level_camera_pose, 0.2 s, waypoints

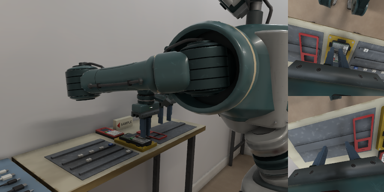R 102 283 1010, 0 100 0, -64 0 -77, 55. L 12 293 841, 0 100 0, -65 0 -76, 14. Base. Camera 341, 0 17 99, 100 -2 0
R526571502500600500436500423055 L503573460500600500435500424014 B500500500

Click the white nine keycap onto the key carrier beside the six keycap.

R525571502 L504574461500600500435500424010
